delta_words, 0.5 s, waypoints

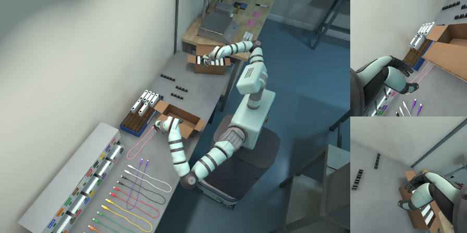R 255 1125 1274, -2 100 -2, -47 1 88, 32, tips 13 17 105, 20 62 105, 5 62 106. L -50 1127 697, 0 100 0, 76 0 -65, 28, tips 12 -19 104, 20 -60 105, 5 -59 105. Base. Camera 1348, 3 81 58, 100 -3 0

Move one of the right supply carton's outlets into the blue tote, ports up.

R near 1 tipaway 0 close 1t500500500i500500500m500500500 L near 1 tipaway 0 open 1t500500500i501500500m501500500 B488488413
